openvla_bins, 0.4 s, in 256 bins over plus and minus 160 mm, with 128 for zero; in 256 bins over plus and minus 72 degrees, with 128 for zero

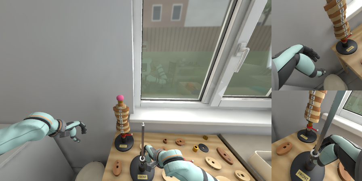R 35 352 465, -45 82 36, -9 -44 90, 18, tips 11 25 104, 18 56 105, 3 56 105. L -276 230 458, 21 89 41, -4 43 -90, 34, tips 13 -16 104, 18 -63 105, 4 -63 105. Base. Head 3 18. Camera 628, -1 -90 -44

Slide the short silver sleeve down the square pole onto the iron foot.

128 150 139 128 128 128 15 126 117 132 129 138 131 127 134 129 128 128 128 128 128 128 107 128 128 128 128 128 128 128 128 128 128 128 128 128 128
